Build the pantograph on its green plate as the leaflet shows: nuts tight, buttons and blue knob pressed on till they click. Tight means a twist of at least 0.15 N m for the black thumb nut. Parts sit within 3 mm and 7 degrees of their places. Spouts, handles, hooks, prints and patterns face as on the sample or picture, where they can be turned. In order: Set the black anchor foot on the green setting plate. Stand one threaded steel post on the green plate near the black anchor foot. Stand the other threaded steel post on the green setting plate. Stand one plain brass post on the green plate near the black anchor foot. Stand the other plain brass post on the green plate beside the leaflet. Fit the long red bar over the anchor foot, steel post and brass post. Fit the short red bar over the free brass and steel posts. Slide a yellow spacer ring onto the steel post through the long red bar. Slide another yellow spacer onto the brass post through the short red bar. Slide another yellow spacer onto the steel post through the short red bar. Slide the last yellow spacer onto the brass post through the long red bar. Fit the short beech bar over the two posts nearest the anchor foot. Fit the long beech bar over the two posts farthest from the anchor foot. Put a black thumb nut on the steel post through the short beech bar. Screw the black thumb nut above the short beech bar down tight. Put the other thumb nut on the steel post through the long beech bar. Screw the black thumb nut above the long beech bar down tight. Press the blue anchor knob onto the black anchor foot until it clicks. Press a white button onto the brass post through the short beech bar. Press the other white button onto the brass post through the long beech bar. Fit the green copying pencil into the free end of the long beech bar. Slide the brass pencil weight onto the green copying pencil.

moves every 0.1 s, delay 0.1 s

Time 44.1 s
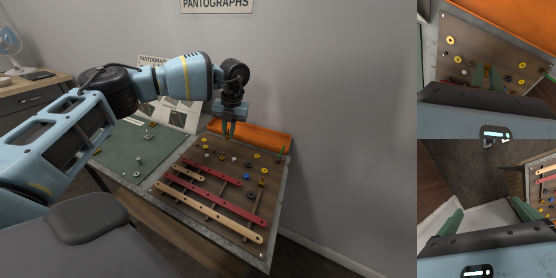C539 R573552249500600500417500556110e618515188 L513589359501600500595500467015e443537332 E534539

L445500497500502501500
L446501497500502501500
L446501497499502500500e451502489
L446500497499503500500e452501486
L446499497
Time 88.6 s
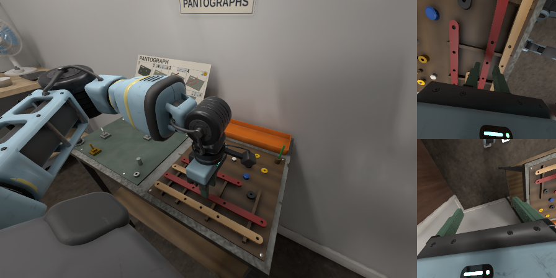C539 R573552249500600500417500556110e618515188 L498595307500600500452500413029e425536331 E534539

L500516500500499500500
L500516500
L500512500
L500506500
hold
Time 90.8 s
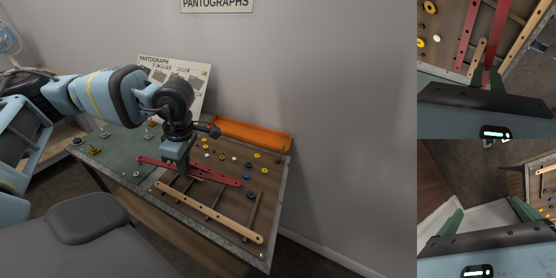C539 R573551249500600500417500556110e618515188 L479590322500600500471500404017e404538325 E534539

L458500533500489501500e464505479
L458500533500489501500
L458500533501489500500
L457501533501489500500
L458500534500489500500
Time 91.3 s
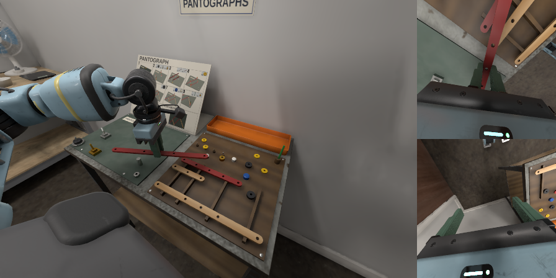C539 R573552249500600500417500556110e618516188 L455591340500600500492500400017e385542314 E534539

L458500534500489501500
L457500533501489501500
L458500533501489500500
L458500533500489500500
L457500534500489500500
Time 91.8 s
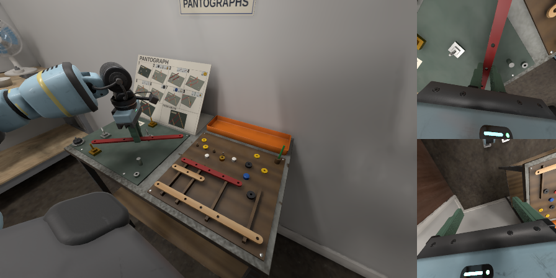C539 R573552249500600500417500556110e618516188 L432591358500600500513500401017e376545306 E534539

L457500534501489501500
L458500533501489501500
L459500532500489500500
L460500532500489500500
L467500528501490501500
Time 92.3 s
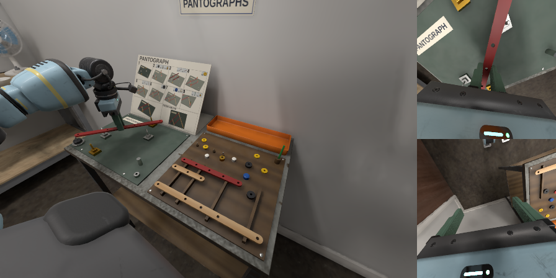C539 R573552249500600500417500556110e618516188 L408591376501600499534499406017e376546306 E534539

Re500500499 L475500521501491501500e508495508
L484499514501494501500
L490498509501497500500
L495500505
L497500503
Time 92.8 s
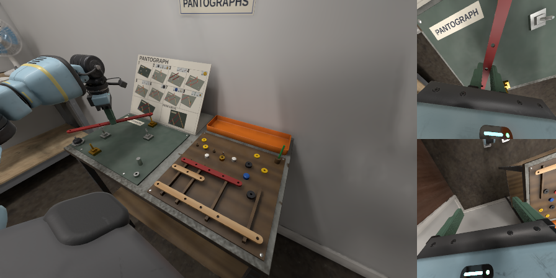C539 R573552249500600500417500556110e617515188 L397590385500600500544500410017e380544310 E534539

L499500502
hold
hold
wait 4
L500501500
L500502500
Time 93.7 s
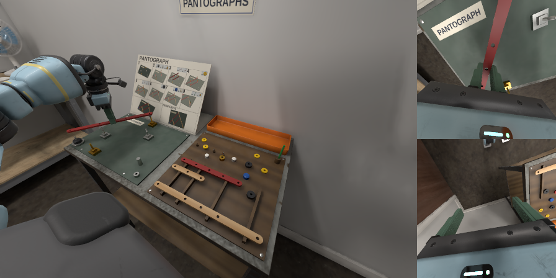C539 R573552249500600500417500556110e617515188 L397590385500600500544500410017e380544310 E534539

L499504499
L499505499
L500504500
L500503500
L500504500
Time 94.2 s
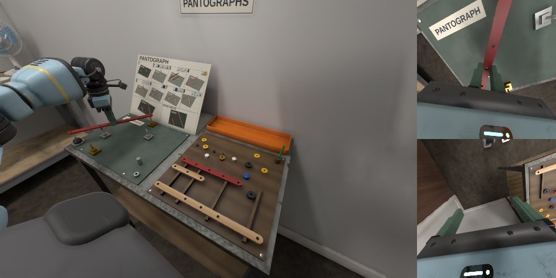C539 R573552249500600500417500556110e617515188 L397593385500600500544500410017e380544310 E534539

L500504500
L500505500
L500507500
L500510500
L500511500
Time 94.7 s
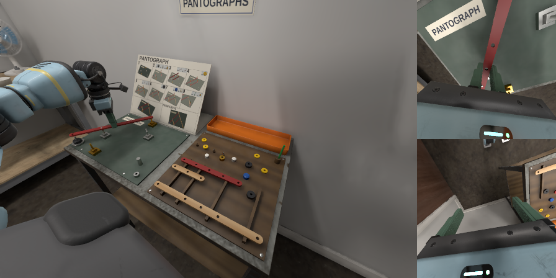C539 R573552249500600500417500556110e617515188 L397596385500600500544500410017e380545310 E534539

L500512500
L500511500
L500507500
hold
hold
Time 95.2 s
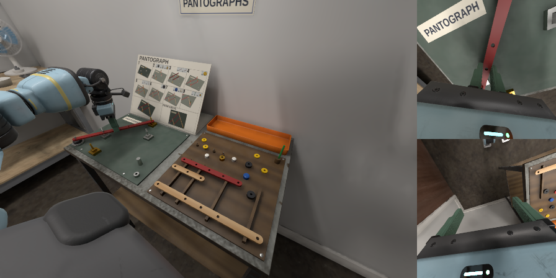C539 R573552249500600500417500556110e617515188 L397601385500600500544500410017e380546310 E534539

L500500500500499500511
hold
hold
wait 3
L500496500
L501491500500501500500
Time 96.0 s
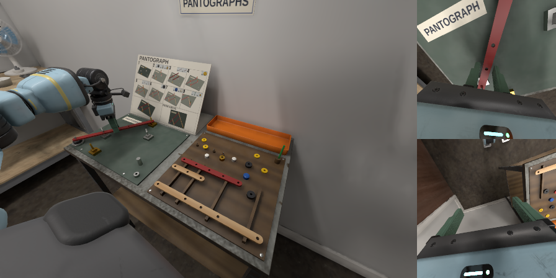C539 R573552249500600500417500556110e617515188 L397601385500600500545500411028e380546310 E534539

L505482498500503500500
L510477494500505500500
L522481488500507500500
L533490481500510500500
L542496477500512500500
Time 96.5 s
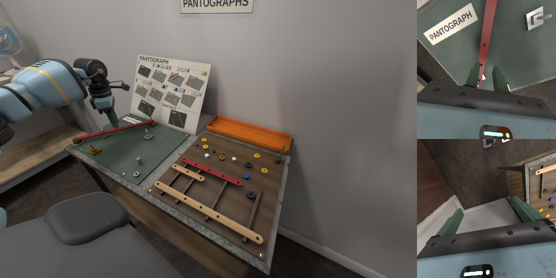C539 R573552249500600500417500556110e617515188 L402592383500600500539500408028e379545309 E534539

L545499475499512500500
L548500473499512500500
L548501473500512500500
L548501474500512500500
Re500500500 L548500474499512500500e510494509
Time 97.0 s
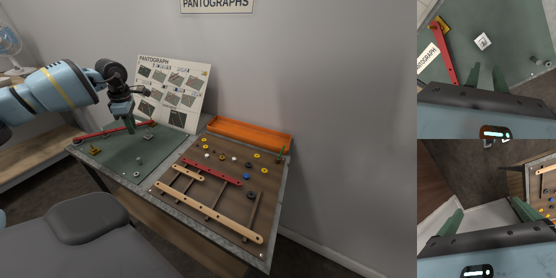C539 R573552249500600500417500556110e617515188 L426591369499600501517501401028e379545309 E534539

L548500474499512499500e513492511
L547499474500512499500
L547500474500512500500
L547500474499512500500
L548500474499512500500
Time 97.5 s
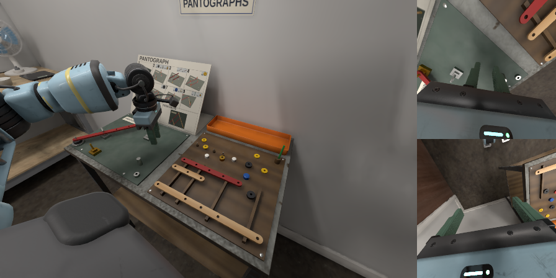C539 R573552249500600500417500556110e618515188 L453591355499600501494501400028e386542315 E534539

L547501474500512499500
L547500474500512499500e531492516
L547500474500512500500e535491517
L548500475500512500500e538491516
L546502476499512500500
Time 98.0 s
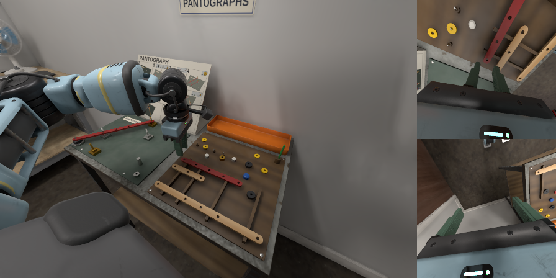C539 R573552249500600500417500556110e618515188 L479591340500600501471500404028e403539325 E534539

L541505478499512500500
L532508482500510499500
L520507488500507499500
L509504495500504499500
L503502499
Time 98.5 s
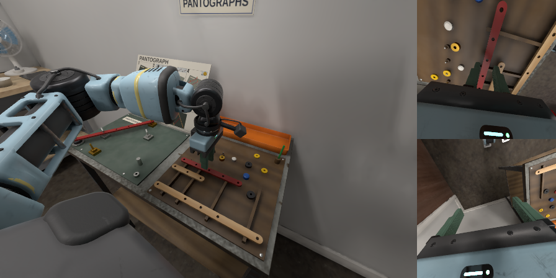C539 R573552249500600500417500556110e617515188 L498594330500600500453500412028e421538330 E534539

L501501500
hold
hold
hold
L499502500
L499505500
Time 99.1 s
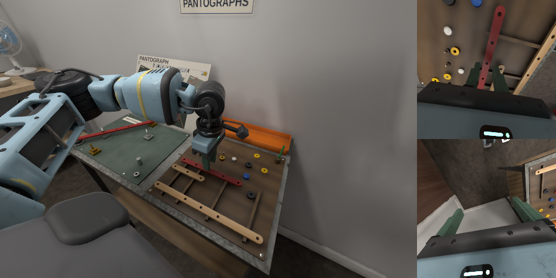C539 R573552249500600500417500556110e617515188 L499595329500600500452500412028e422538331 E534539

L500511500
L500516500
L500515500
L500511500
L500506499
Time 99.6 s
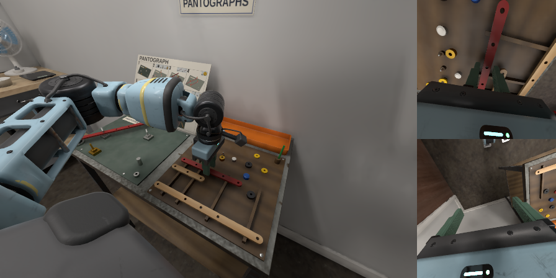C539 R573552249500600500417500556110e617515188 L499601329500600500452500412028e422541331 E534539

hold
hold
L500500501500500500472
hold
hold
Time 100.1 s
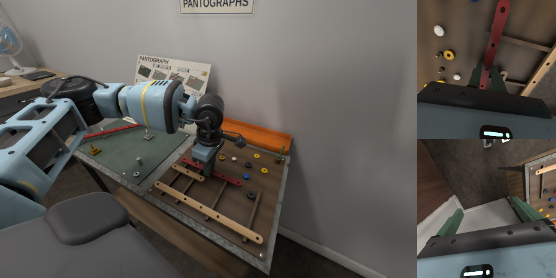C539 R573552249500600500417500556110e617515188 L499602329500600500452500412017e422542331 E534539

hold
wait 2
L500496500
L500490500
L496481501500498500500e497488499
L490475504500495501500
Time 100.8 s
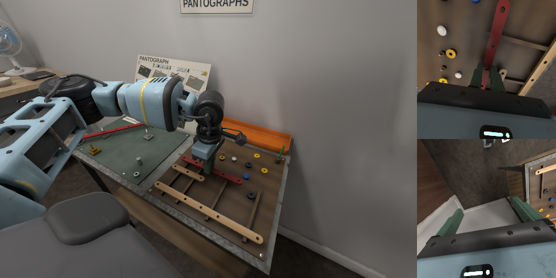C539 R573552249500600500417500556110e617515188 L499599329500600500452500412017e422541331 E534539

L477477509500491501500
L465485515500487500500
L456494518500485500500
L451498520500485500500
L450500521500485500500
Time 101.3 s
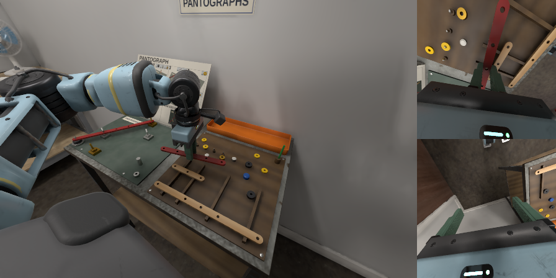C539 R573552249500600500417500556110e617515188 L482591336500600500472500404017e408538327 E534539

L450500521500485500500e461505479
L450500521500486501500e463504478
L451500520500486501500
L450500521500485500500
L450500521500485500500
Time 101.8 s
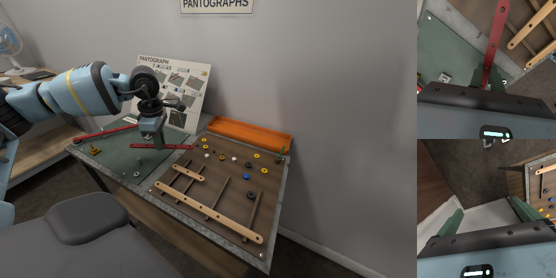C539 R573552249500600500417500556110e617515188 L454591348500600500500500400017e387542315 E534539

L450500521500485501500
L450500521500485501500
L451500521500486500500
L452501520500486500500
L456500518501486501500
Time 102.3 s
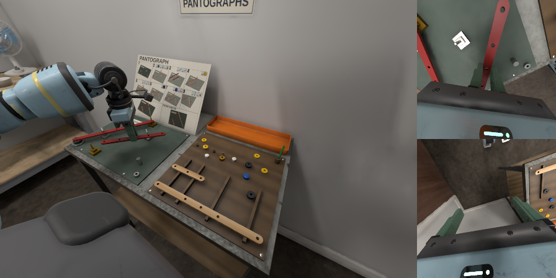C539 R573552249500600500417500556110e618515188 L427591359500600499527499404017e375546305 E534539

L464500515501487501500
L475500511500490500500
L485500507500494500500
L491500504
L494500503
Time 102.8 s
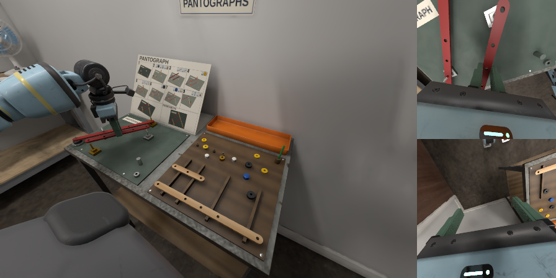C539 R573552249500600500417500556110e617515188 L412591365500600500544500410017e371547301 E534539

hold
hold
L500500500
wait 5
L500501500
L500503500
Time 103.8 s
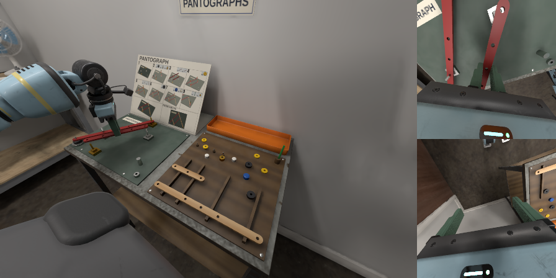C539 R573552249500600500417500556110e617515188 L411591366500600500544500410017e371547300 E534539

L500505500
L500505500
L500504500
L500503500
L500504500
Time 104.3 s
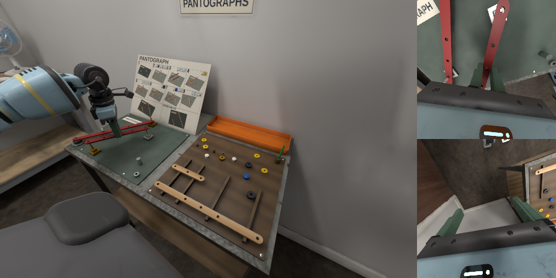C539 R573552249500600500417500556110e617515188 L411593366500600500544500410017e371547300 E534539

L500506500
L500507500
L500509500
L500511500
L500512500
